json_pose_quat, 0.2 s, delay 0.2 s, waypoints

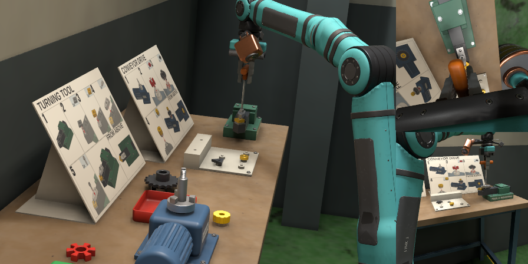R 595 -487 202, 0 1 -100, -100 -9 0, 19. Camera 85 1523 643, 30 -91 -29, -94 -33 7
{"arm": {"position": [0.595, -0.487, 0.202], "rotation": [0.004, -0.739, 0.673, 0.001], "gripper": 0.019}}

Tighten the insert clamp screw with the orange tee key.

{"arm": {"position": [0.594, -0.487, 0.199], "rotation": [0.003, -0.485, 0.875, 0.001], "gripper": 0.000}}
